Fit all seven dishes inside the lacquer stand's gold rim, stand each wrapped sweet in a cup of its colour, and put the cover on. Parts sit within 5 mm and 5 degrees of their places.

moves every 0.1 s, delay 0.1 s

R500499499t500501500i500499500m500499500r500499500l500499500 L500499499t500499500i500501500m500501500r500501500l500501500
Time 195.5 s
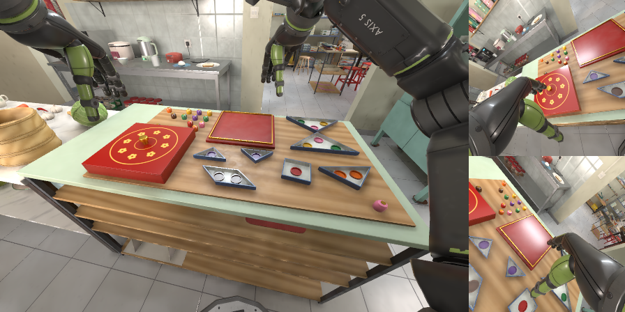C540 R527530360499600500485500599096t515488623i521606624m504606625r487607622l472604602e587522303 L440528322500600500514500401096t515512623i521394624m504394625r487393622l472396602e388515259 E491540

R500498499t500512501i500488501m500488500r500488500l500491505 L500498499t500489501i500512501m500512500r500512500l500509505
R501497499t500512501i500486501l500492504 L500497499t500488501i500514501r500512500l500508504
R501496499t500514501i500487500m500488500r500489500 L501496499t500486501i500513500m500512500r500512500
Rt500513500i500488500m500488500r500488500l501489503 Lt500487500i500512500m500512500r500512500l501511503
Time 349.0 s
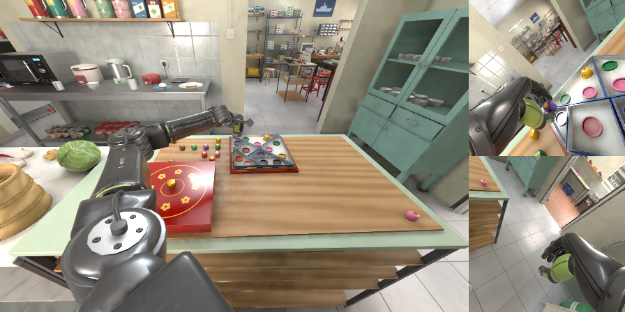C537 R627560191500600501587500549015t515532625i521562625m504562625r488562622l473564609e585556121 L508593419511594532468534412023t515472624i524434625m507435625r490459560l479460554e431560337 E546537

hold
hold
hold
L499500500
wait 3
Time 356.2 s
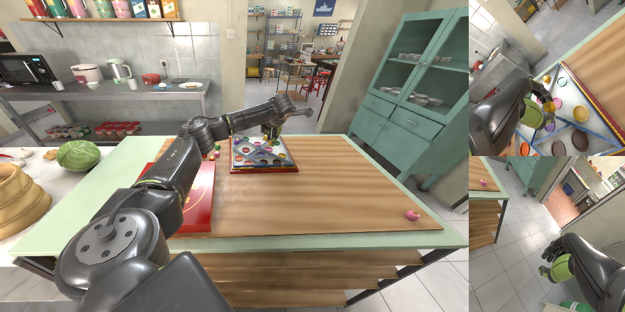C537 R627560191500600501587500549015t515532625i521562625m504562625r488562622l473564609e585556121 L550593396500600500502500400023t514474624i524436625m506435625r490459561l478460555e480557344 E546537

L523499488t500496499
L510499494t500497499m500502500r500500501
Lt500498500l500500501
Lr500500501
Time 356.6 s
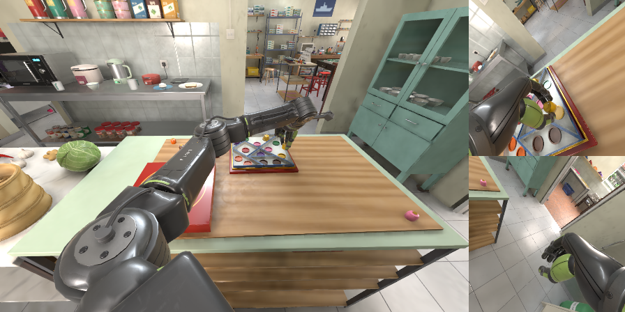C537 R627560191500600501587500549015t515532625i521562625m504562625r488562622l473564609e584556121 L559593391500600500503500400023t515474624i524436625m506435626r490459562l479460556e486557343 E546537

Lt500498500i500501500r500500502l500500501
L499500500l501500501
Lt500498499l501500501
Ll500500501
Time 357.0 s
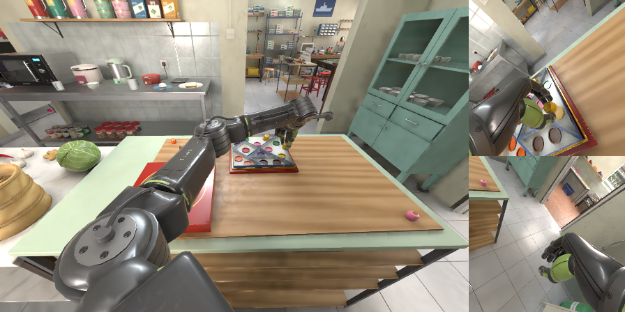C537 R627560191500600501587500549015t515532625i521562625m504562625r488562622l473564609e584556121 L559594391500600500503500400023t514474625i524436625m506435626r490459564l479460557e486557343 E546537

Lr500501501
Ll500500501
hold
L498499500
L497499500t501498500
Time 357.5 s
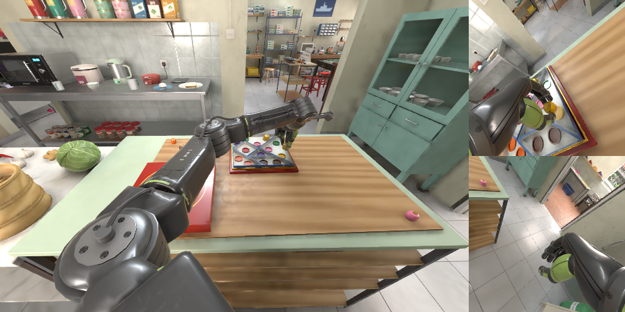C537 R627560191500600501587500549015t515532625i521562625m504562625r488562622l473564609e584556121 L559594391500600500503500400024t514474624i524436625m506436626r490460565l478461558e486557343 E546537

hold
hold
Lt500498500
hold
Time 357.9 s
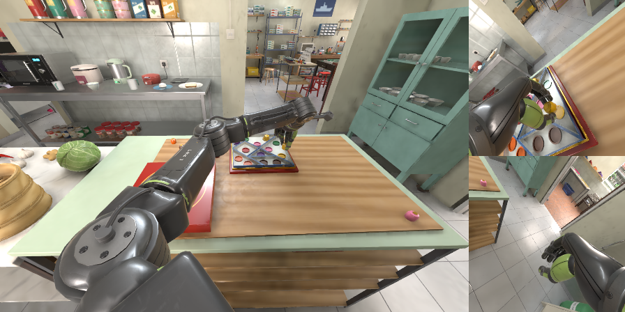C537 R627560191500600501587500549015t515532625i521562625m504562625r488562622l473564609e584556121 L558594391500600500503500400024t515475625i524436625m506436626r490460565l478461558e486557343 E546537

L497502500m500501499
L495506500
L494511500
L496514500
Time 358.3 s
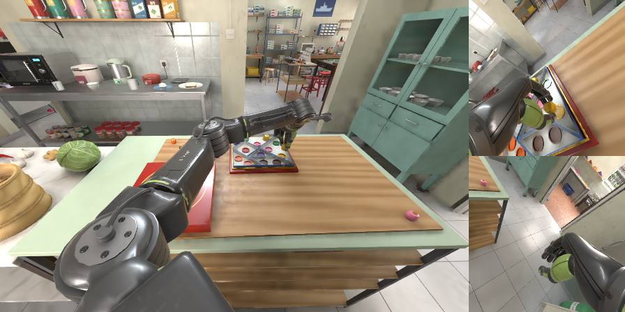C537 R627560191500600501587500549015t515532625i521562625m504562625r488562622l473564609e584556121 L557596391500600500503500400024t515475625i524436625m506436625r490460565l478461558e484558344 E546537

L498515500501500500500
L499515500
L499513500
L499510500
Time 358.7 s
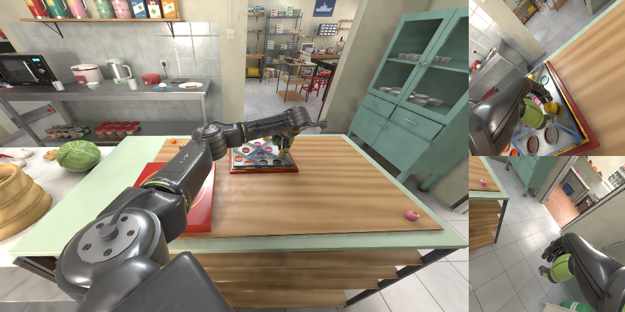C537 R627560191500600501587500549015t515532625i521562625m504562625r488562622l473564609e584556121 L557602391500600501503501400024t515475625i524436625m506436625r490460565l478461558e483562344 E546537

L498507500t500499500
Lt500499500m500501500
L499500499t500502500i500498500m500498500
Lt500504500i500495500m500495500
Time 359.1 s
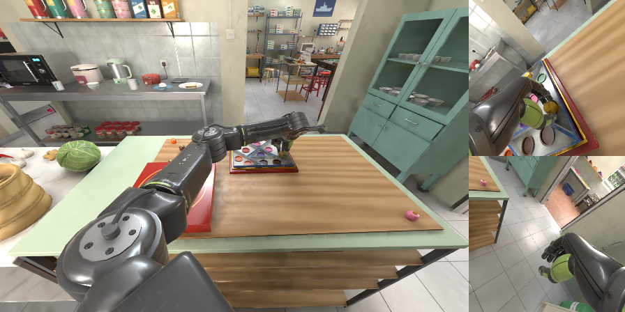C537 R627560191500600501587500549015t515532625i521562625m504562625r488562622l473564609e584556121 L557605391500600500503500400024t515475625i524436625m506436626r490460565l478461558e483563344 E546537

Lt500504500
Lt500502500
Lt500499500i500498500m500498500
Lt500499500i500499500
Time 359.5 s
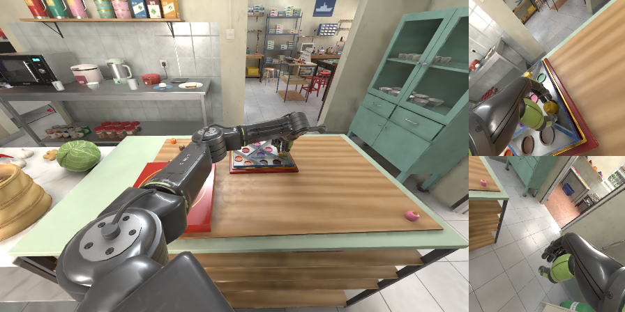C537 R627560191500600501587500549015t515532625i521562625m504562625r488562622l473564609e584556121 L557605391500600500503500400032t515477625i524430625m506430625r490460566l478461559e483563344 E546537

Lr500500501
Ll500500501
Lt500499500
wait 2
L497491501500501500500t500503500i500497500m500497500
L492484502500502500500
L480481504500505500500i500497500
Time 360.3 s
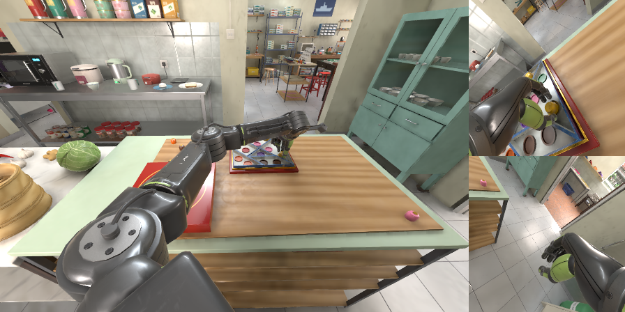C537 R627560191500600501587500549015t515532625i521562625m504562625r488562622l473564609e584556121 L556602392500600501501501400036t515479625i524428625m506427625r490460566l478461559e482561344 E546537

L466483507499509500500e462491506
L454489510499513500500
L446496511500515500500
L443499512500516500500
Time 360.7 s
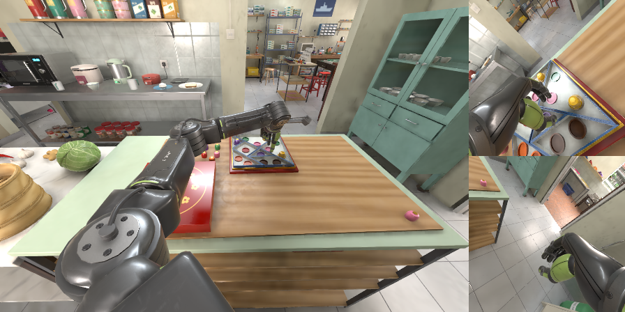C537 R627560191500600501587500549015t515532625i521562625m504562625r488562622l473564609e584556121 L538597396500600501484501401038t515480625i524427625m506427626r490460566l478461559e461559346 E546537

L444499512499516500500
L445499512499516500500
L444500512500516500500
L444499512500515500500
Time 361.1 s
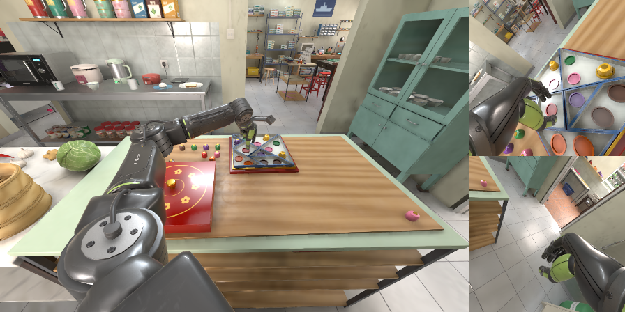C537 R627560191500600501587500549015t515532625i521562625m504562625r488562622l473564609e585556121 L514597401500600501460500408038t515480625i524427625m506427626r490460566l478461559e438559340 E546537

L443499512500515500500
L444499513500516500500
L444499513499516500500
L444499512500516500500
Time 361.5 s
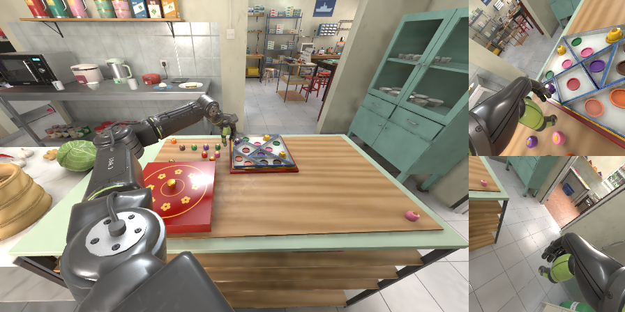C537 R627559191500600501587500549015t515532625i521562625m504562625r488562622l473564609e585556121 L490597407500600500440500420038t515480625i524427625m506427626r490460566l478461559e423557333 E546537

L446500512500516500500
L451503510500514501500
L460507509500512501500
L474512506500508501500
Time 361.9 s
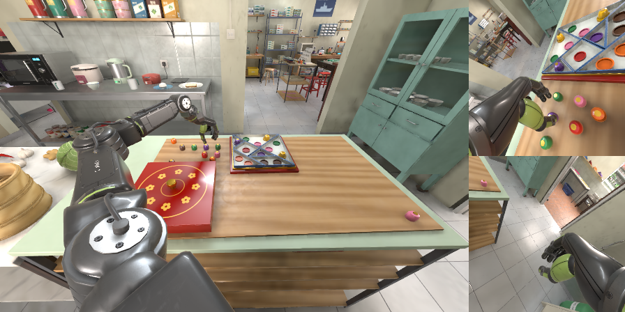C537 R627559191500600501587500549015t515532625i521562625m504562625r488562622l473564609e585556121 L469599411500600500425500434038t515480625i524427625m506427626r490460566l478461559e418555329 E546537

L488513503500504500500
L496509501
hold
hold
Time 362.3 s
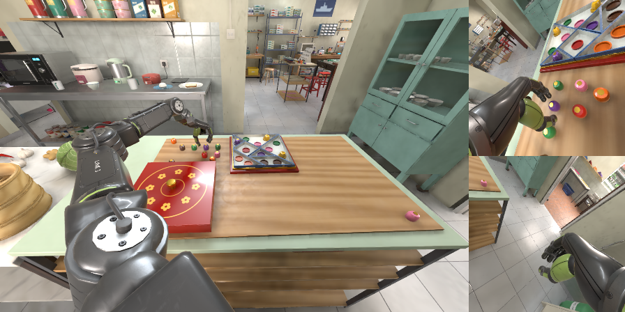C537 R627559191500600501587500549015t515532625i521562625m504562625r488562622l473564609e585556121 L466603412500600500422500437038t515480625i524427625m506427626r490460566l478461559e418556329 E546537

hold
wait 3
L503499500
hold
hold
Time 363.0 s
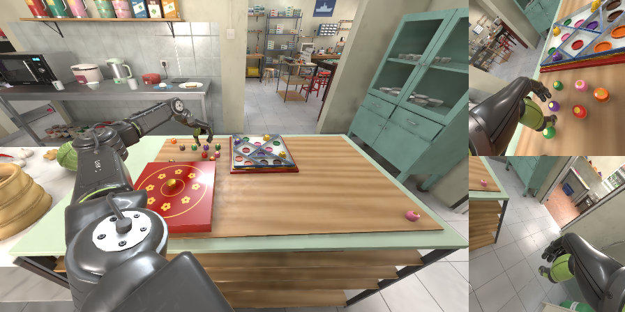C537 R627559191500600501587500549015t515532625i521562625m504562625r488562622l473564609e585556121 L466603412500600500422500437038t515480625i524427625m506427626r490460566l478461559e418556329 E546537

hold
L504506502499501500500
L506513505499502500500t500493500i500505500m500505500
L505516504
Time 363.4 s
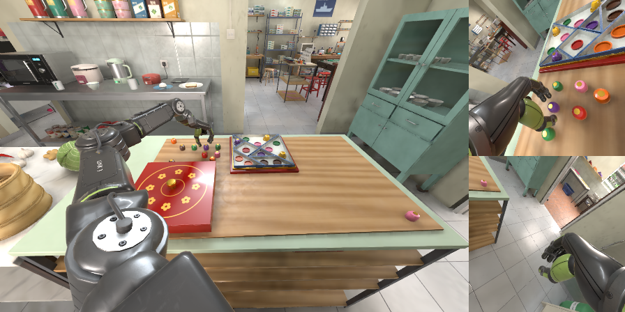C537 R627559191500600501587500549015t515532625i521562625m504562625r488562622l473564609e585556121 L468605413501600499421500438035t515478625i524428625m506428626r490460566l478461559e420557331 E546537

L501515501t500494500i500505500m500506500
L500509500t500497499i500502499m500502499
Lt500491498i499504499m500504499r500500499l501500499
Lt501488497i499505499m500505498r500500497l501500497
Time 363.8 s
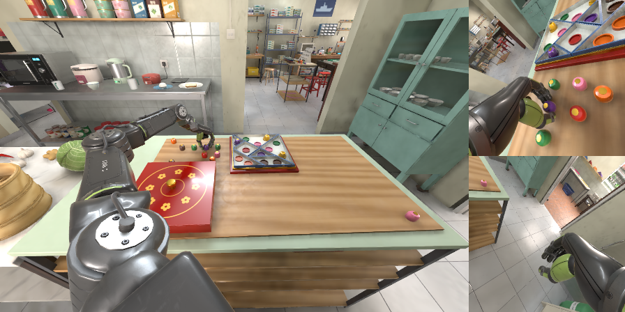C537 R627559191500600501587500549015t515532625i521562625m504562625r488562622l473564609e585556121 L468610413501600499421500438023t515471624i524433625m506433625r490460565l478461559e421558331 E546537

Li499505499m500506498
Lr500500497l501500497
Lt500492498r500500497
L501498500l500500498
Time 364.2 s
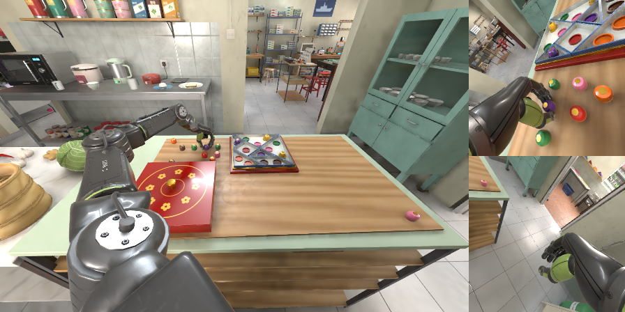C537 R627559191500600501587500549015t515532625i521562625m504562625r488562622l473564609e585556121 L468610413500600499421500438021t516470624i523434625m506433625r490460562l479460555e421558331 E546537

L501491499t500493498i500503500m500505499r500500497l500500498
L504482499500500499500l500500498
L513472496501501498500t500494499m500504499r500499497l500499498
L526466492502503497500t500495499i500502499m500503499
